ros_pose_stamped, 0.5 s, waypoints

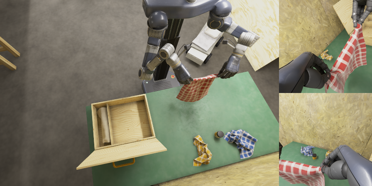R 439 -89 1238, 15 57 -81, 98 0 18, 0, tips 14 46 124, 22 53 126, 2 48 126, -13 47 122, -27 48 109. L 439 128 1204, 4 -21 -98, -87 47 -14, 0, tips 20 -46 121, 21 -59 126, 4 -55 124, -13 -51 122, -27 -53 109. Base. Camera 786 -497 2060, -38 9 -92, 24 97 0
right_pose: {position: {x: 0.4391, y: -0.0888, z: 1.2378}, orientation: {x: -0.653, y: -0.691, z: -0.273, w: 0.152}}
right_gripper: {position: 0.0000}
right_thumb: {thumb_x: 0.0137, thumb_y: 0.0457, thumb_z: 0.1237}
right_index: {index_x: 0.0217, index_y: 0.0532, index_z: 0.1264}
right_middle: {middle_x: 0.0019, middle_y: 0.0482, middle_z: 0.1257}
right_ring: {ring_x: -0.0127, ring_y: 0.0470, ring_z: 0.1219}
right_little: {little_x: -0.0272, little_y: 0.0485, little_z: 0.1091}
left_pose: {position: {x: 0.4385, y: 0.1283, z: 1.2037}, orientation: {x: 0.507, y: -0.855, z: 0.102, w: 0.037}}
left_gripper: {position: 0.0000}
left_thumb: {thumb_x: 0.0196, thumb_y: -0.0465, thumb_z: 0.1215}
left_index: {index_x: 0.0213, index_y: -0.0586, index_z: 0.1259}
left_middle: {middle_x: 0.0036, middle_y: -0.0549, middle_z: 0.1243}
left_ring: {ring_x: -0.0127, ring_y: -0.0515, ring_z: 0.1220}
left_little: {little_x: -0.0272, little_y: -0.0532, little_z: 0.1095}
base: {forward: 0.0000, left: 0.0000, turn_left: 0.000}

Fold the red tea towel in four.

right_pose: {position: {x: 0.4400, y: -0.0907, z: 1.2373}, orientation: {x: -0.653, y: -0.691, z: -0.272, w: 0.152}}
right_thumb: {thumb_x: 0.0196, thumb_y: 0.0776, thumb_z: 0.1053}
right_index: {index_x: 0.0189, index_y: 0.0300, index_z: 0.1151}
right_middle: {middle_x: 0.0046, middle_y: 0.0381, middle_z: 0.1200}
right_little: {little_x: -0.0272, little_y: 0.0484, little_z: 0.1091}
left_pose: {position: {x: 0.4395, y: 0.1271, z: 1.2035}, orientation: {x: 0.507, y: -0.855, z: 0.102, w: 0.037}}
left_thumb: {thumb_x: 0.0195, thumb_y: -0.0708, thumb_z: 0.1075}
left_index: {index_x: 0.0198, index_y: -0.0375, index_z: 0.1165}
left_middle: {middle_x: 0.0043, middle_y: -0.0481, middle_z: 0.1208}
left_ring: {ring_x: -0.0127, ring_y: -0.0514, ring_z: 0.1220}
left_little: {little_x: -0.0271, little_y: -0.0532, little_z: 0.1095}
base: {forward: -0.0755, left: -0.0410, turn_left: -0.001}
